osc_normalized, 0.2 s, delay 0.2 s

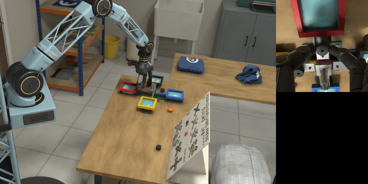R 778 219 68, 0 0 -100, 66 75 0, 25, tips 0 -25 176, 30 95 176, 0 24 178, -30 98 175. Base. Camera -27 -1409 1117, 37 77 -52, 92 -39 7

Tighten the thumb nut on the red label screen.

[-0.001, 0.004, 0.003, 0.002, -0.005, 0.138, 0.58, 0.000, 0.000, 0.000, 0.000, 0.076, -0.041, 0.000, 0.006, 0.000, 0.000, 0.074, -0.041, 0.000, 0.000, 0.000]
